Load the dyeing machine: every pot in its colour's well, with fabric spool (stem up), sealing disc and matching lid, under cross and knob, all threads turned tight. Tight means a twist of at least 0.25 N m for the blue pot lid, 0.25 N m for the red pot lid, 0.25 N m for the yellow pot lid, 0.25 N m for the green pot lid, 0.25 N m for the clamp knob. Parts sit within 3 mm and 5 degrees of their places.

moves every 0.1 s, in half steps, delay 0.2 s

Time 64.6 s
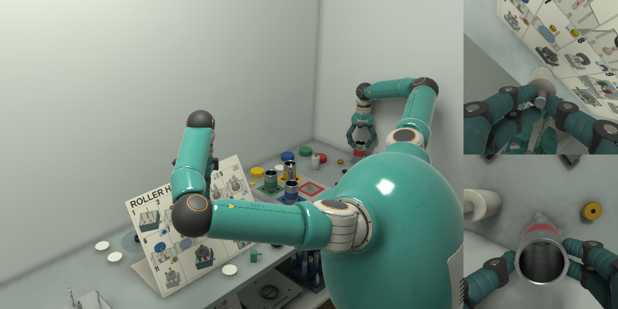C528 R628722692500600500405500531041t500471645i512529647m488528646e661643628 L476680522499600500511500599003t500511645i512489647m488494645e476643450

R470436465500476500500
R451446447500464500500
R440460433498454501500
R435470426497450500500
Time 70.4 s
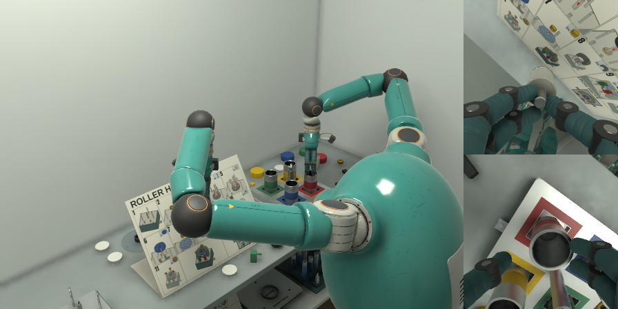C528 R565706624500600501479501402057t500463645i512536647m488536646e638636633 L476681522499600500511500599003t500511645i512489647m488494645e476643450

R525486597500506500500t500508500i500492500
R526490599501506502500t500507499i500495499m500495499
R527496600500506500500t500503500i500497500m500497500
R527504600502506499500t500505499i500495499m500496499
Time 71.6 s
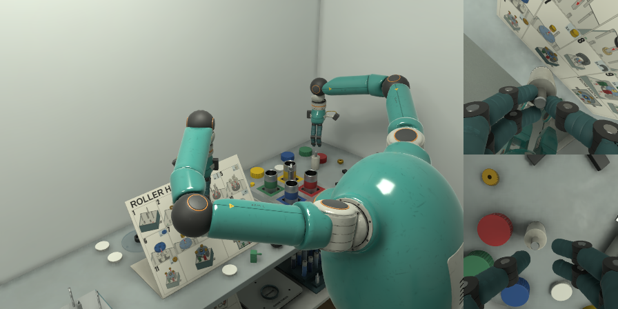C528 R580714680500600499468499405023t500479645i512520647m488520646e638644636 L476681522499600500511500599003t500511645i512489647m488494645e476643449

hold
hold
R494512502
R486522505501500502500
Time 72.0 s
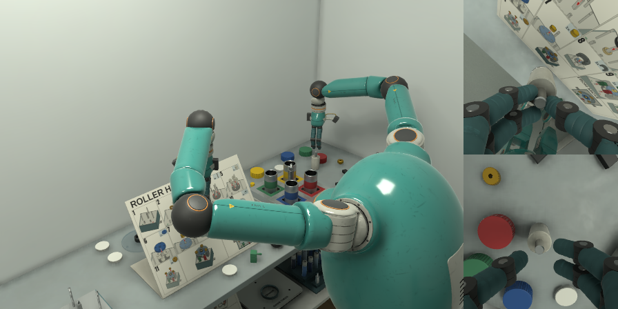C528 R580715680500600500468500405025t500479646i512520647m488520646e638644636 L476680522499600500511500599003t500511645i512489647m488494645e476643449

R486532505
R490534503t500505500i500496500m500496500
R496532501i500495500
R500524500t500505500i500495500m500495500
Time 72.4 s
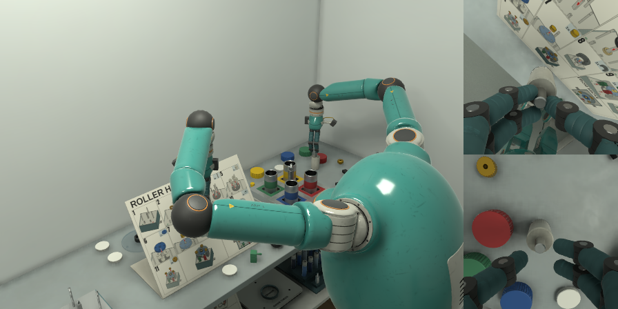C528 R578721681500600500468500405024t500479646i512520647m488520646e635647637 L476681522499600500511500599003t500511645i512489647m488494645e476643449

R502514499t500505500i500495500m500495500
Rt500505500i500495500m500495500
Rt500505500i500495500m500495500
Rt500502500i500498500m500498500
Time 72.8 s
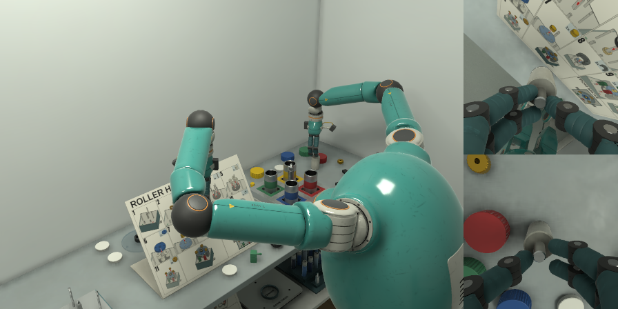C528 R578724681500600500468500405011t500486646i512514647m488514646e635648637 L476680522499600500511500599003t500511645i512489647m488494645e476643449

Rt500504498i500497499m500498499
Rt500506498i500496498m500497499
Rt500505498
Rt500505498i500495498m500497499
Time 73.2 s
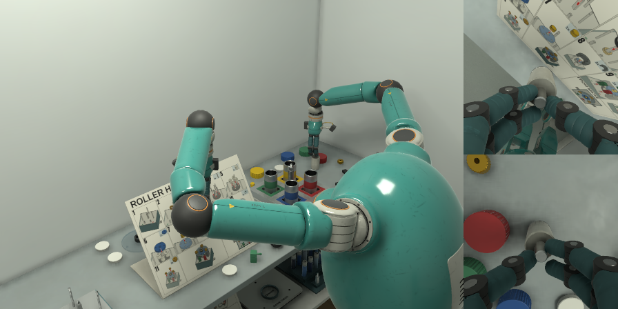C528 R578724681500600500468500405006t500489645i512512647m488511646e635648637 L476681522499600500511500599003t500511645i512489647m488494645e476643449

Ri500494498
hold
R500496500t500503499
R500480500
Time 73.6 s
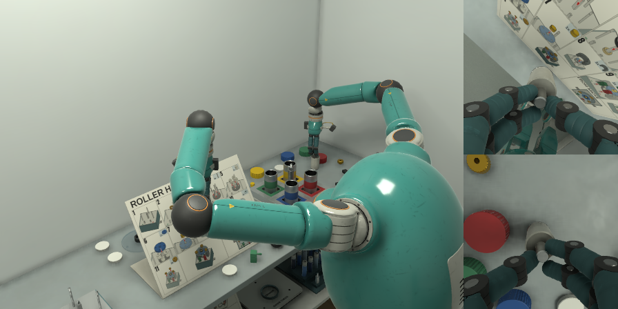C528 R578724681500600500468500405003t500490645i512512647m488508645e635648637 L476680522499600500511500599003t500511645i512489647m488494645e476643449

R498460501
R498436501500496500500
R498420497500492500500e502468493
R490426467499484498500
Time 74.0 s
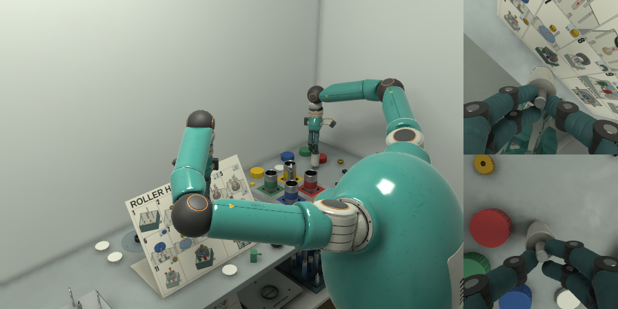C528 R578716681500600500469500405004t500490645i512512647m488508645e636645636 L476681522499600500511500599003t500511645i512489647m488494645e476643449

R481444434498476497500
R478458416498474497500
R478464410496476498500
R477468409496476498500
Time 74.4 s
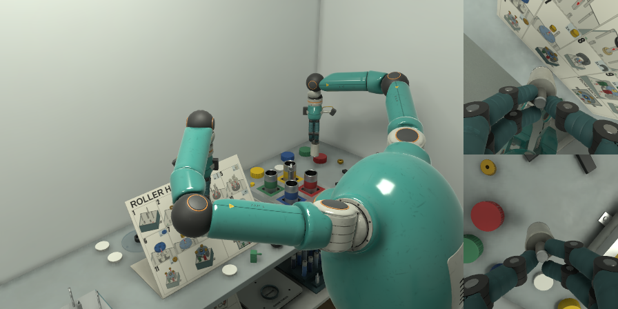C528 R574703669501600500484500401004t500490645i512512647m488508645e639639634 L476680522499600500511500599003t500511645i512489647m488494645e476643449

R477472409496476498500
R476472407496476498500
R476472407496476498500
R476474407496476498500e480482498
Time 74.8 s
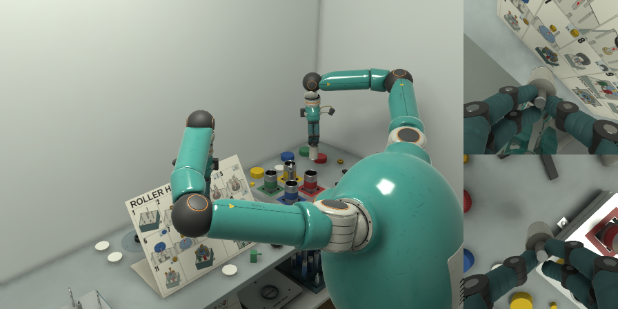C528 R569696649503600498502498400004t500490645i512512647m488508645e640637633 L476681522499600500511500599003t500511645i512489647m488494645e476643450

R476474407496476498500e478480497
R477474409496478498500e475480497
R478476413496480498500
R481480434497484500500
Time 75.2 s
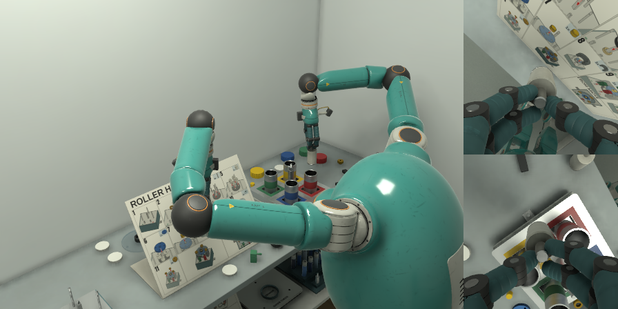C528 R564691628505600497520496402003t500490645i512512647m488508645e636633632 L476681522499600500511500599003t500511645i512489647m488494645e476643450

R488490456497488500500
R494494479
R498498494
hold
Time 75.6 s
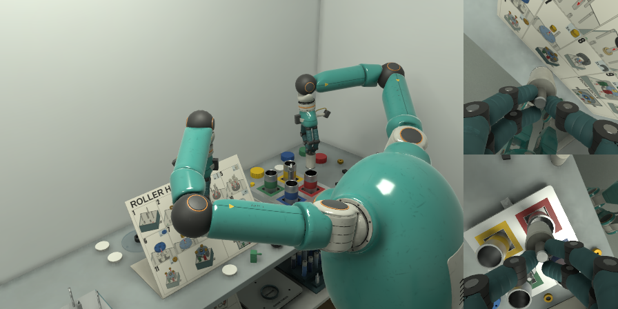C528 R561688618506600497529495404003t500490645i512512647m488508645e631631632 L476681522499600500511500599003t500511645i512489647m488494645e476643450

R500500500
R500500500498500501500
R504510499
R508520497498500504500
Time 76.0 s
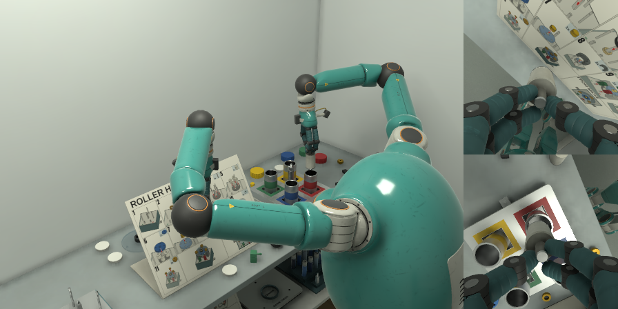C528 R561688618505600496529495404003t500490645i512512647m488508645e632631632 L476680522499600500511500599003t500511645i512489647m488494645e476643449

R506522498
R503520500500500503500
R501520502501500502500
R502522499
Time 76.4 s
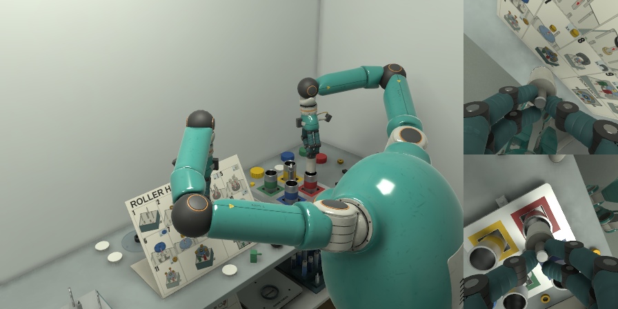C528 R562693617503600495529495404003t500490645i512512647m488508645e634632633 L476680522499600500511500599003t500511645i512489647m488494645e476643449

R502534499
R500546500
R498552501
R500550500
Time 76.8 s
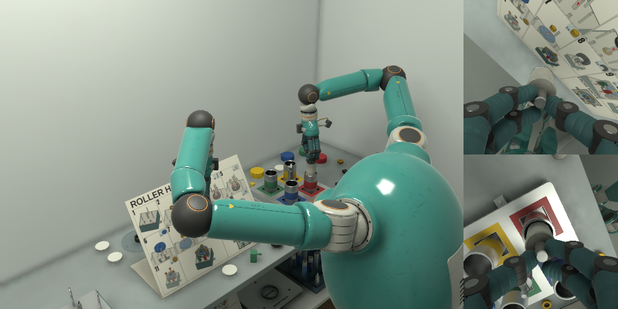C528 R562700617503600496529495404003t500490645i512512647m488508645e633635634 L476680522499600500511500599003t500511645i512489647m488494645e476643449

R500538500
R500522500
R500510500
hold
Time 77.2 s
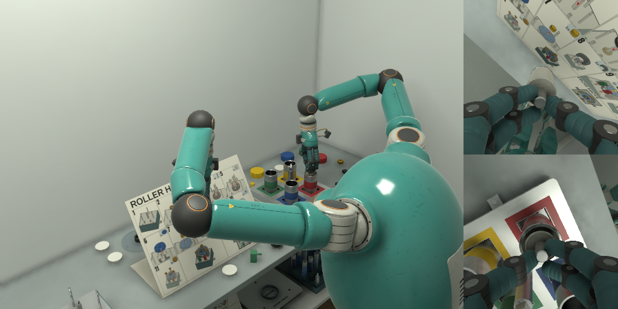C528 R562708618503600496529495405003t500490645i512512647m488508645e632638635 L476680522499600500511500599003t500511645i512489647m488494645e476643449

hold
Rt500503499i500495498
Rt500501500i500498500
Rt500499500i500501500m500501500
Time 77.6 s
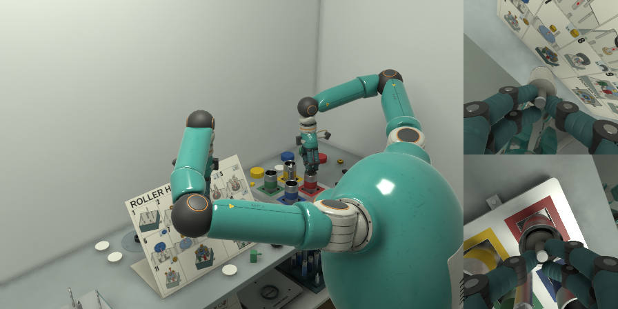C528 R562709618503600496529495404004t500490645i512512647m488508645e632638635 L476680522499600500511500599003t500511645i512489647m488494645e476643449

Rt500498500i500502500m500503500
Rt500496499i500503499m500504500
Rt500496500i500504500m500505501
Rt500491500i500507500m500509501
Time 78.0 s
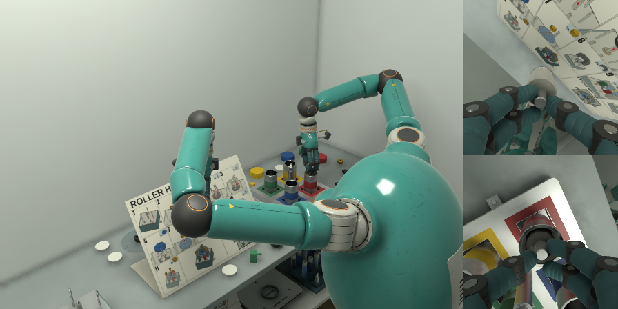C528 R562709618503600496529495404008t500487645i512514647m488510645e632638635 L476680522499600500511500599003t500511645i512489647m488494645e476643449

Rm500509501
Rm500507501
hold
Rt500499500
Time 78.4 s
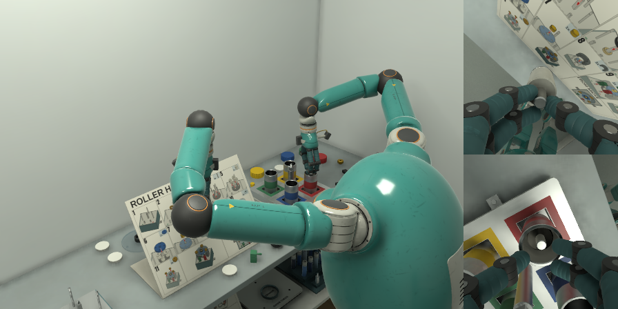C528 R562709618503600496529495404023t500479645i512520647m488519646e632638635 L476681522499600500511500599003t500511645i512489647m488494645e476643449

R500498500m500501500
hold
hold
hold
R505480504500504500500
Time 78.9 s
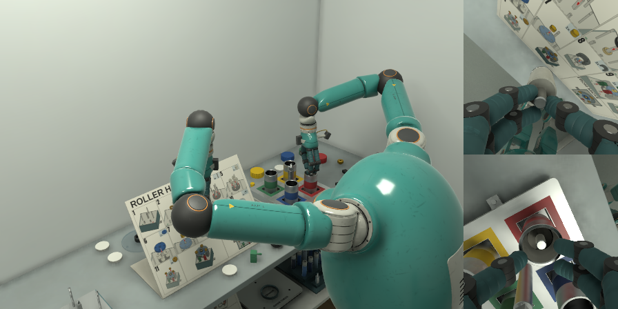C528 R562708618503600496529495404025t500478645i512521647m488520646e632638635 L476680522499600500511500599003t500511645i512489647m488494645e476643449

R515464509500510500500
R543466530502530499500
R571480549503552498500
R585486558503562498500
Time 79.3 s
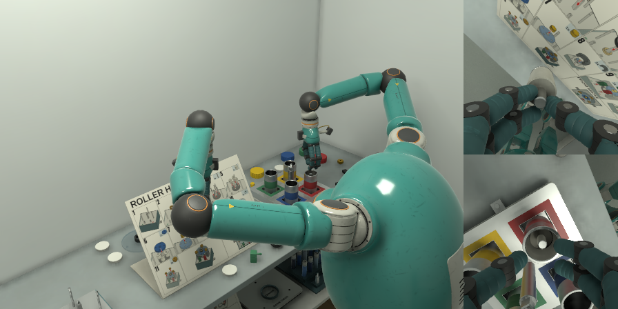C528 R566703621502600496518495402025t500478645i512521647m488521646e638636633 L476681522499600500511500599003t500511645i512489647m488494645e476643449

R589488560503564498500
R589488560503564498500
R588490561505564496500
R589494562505566496500
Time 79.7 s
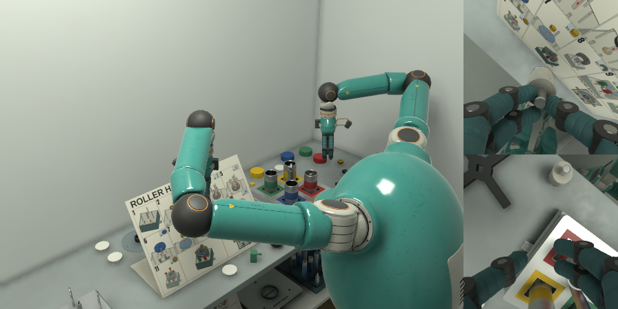C528 R586700634501600496471497404025t500478645i512521647m488521646e659638627 L476680522499600500511500599003t500511645i512489647m488494645e476643449

R588498561504566499500
R589502560504564499500e559514462
R589506560503564498500e550516466
R588512561503564498500
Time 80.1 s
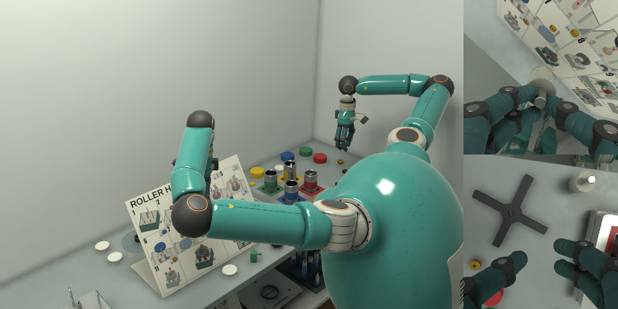C528 R606700647500600498429499430025t500478645i512521647m488521646e674640619 L476681522499600500511500599003t500511645i512489647m488494645e476643449

R588516561503566498500
R589520560503564498500
R588522561504564499500
R585530558503562500500
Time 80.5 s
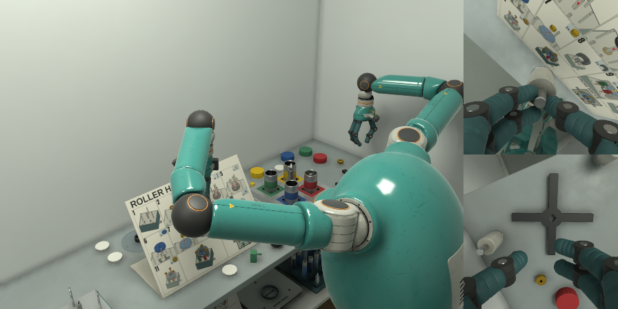C528 R625703660500600499404500472025t500478645i512521647m488521646e681642612 L476681522499600500511500599003t500511645i512489647m488494645e476643449

R576538549502556499500e508504491
R553544535502538499500e503506498
R525542519502518499500e498506504
R508526507502508499500
